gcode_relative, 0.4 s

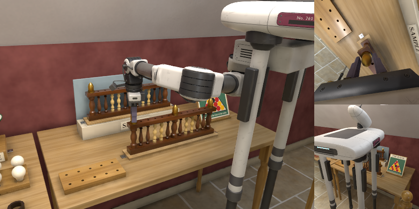R 541 310 180, 1 0 -100, 86 -50 0, 35. Base. Camera -283 897 635, 70 -61 -36, -65 -76 3

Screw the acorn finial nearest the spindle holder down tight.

G91 G1 X-0.2 Y0.2 Z0.5 A-0.5 B-0.2 C43.9 S0.3
